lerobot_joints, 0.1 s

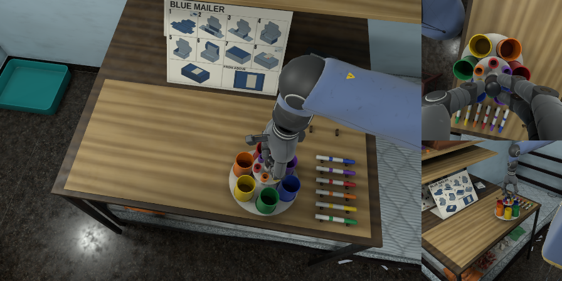R joints 115 60 -120 126 -76 5 151, 604 -362 998, 1 0 -100, 100 5 1, 18, tips 0 -22 176, 15 18 178, -15 20 177. Torso joints 737. Base. Camera 268 -207 1797, 44 1 -90, 0 -100 -1
{"j1.pos": 114.5, "j2.pos": 59.6, "j3.pos": -119.5, "j4.pos": 125.5, "j5.pos": -76.2, "j6.pos": 4.5, "j7.pos": 150.8, "grip.pos": 12, "thumb_x.pos": 0.0, "thumb_y.pos": -21.6, "thumb_z.pos": 176.5, "index_x.pos": 15.2, "index_y.pos": 17.7, "index_z.pos": 177.9, "middle_x.pos": -15.2, "middle_y.pos": 19.6, "middle_z.pos": 177.5, "t1.pos": 736.8, "forward.pos": 0.0, "left.pos": 0.0, "turn_left.pos": 0.0}

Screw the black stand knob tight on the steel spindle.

{"j1.pos": 113.7, "j2.pos": 59.7, "j3.pos": -118.5, "j4.pos": 125.3, "j5.pos": -76.7, "j6.pos": 4.3, "j7.pos": 166.1, "grip.pos": 15, "thumb_x.pos": 0.0, "thumb_y.pos": -24.6, "thumb_z.pos": 176.5, "index_x.pos": 15.2, "index_y.pos": 20.7, "index_z.pos": 177.9, "middle_x.pos": -15.2, "middle_y.pos": 22.6, "middle_z.pos": 177.5, "t1.pos": 736.9, "forward.pos": 0.0, "left.pos": 0.0, "turn_left.pos": 0.0}
